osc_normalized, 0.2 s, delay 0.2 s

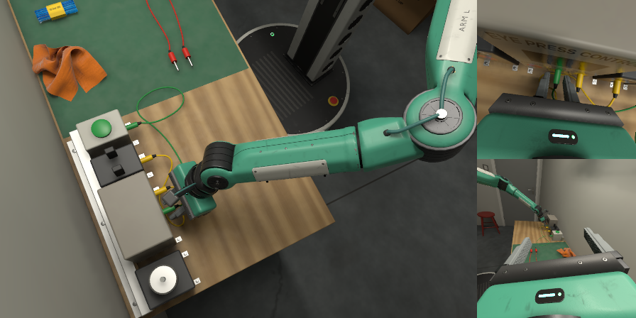R 410 -430 1218, 55 83 -8, 79 -48 38, 110. L 779 266 853, 52 -11 -85, -21 -98 0, 28. Base. Camera 831 419 1706, -27 -17 -95, -77 63 11

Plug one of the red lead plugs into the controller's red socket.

[-0.004, 0.005, 0.003, 0.000, 0.000, 0.000, -1.00, -0.172, -0.126, 0.097, 0.007, -0.003, 0.154, 0.45, 0.000, 0.000, 0.000]
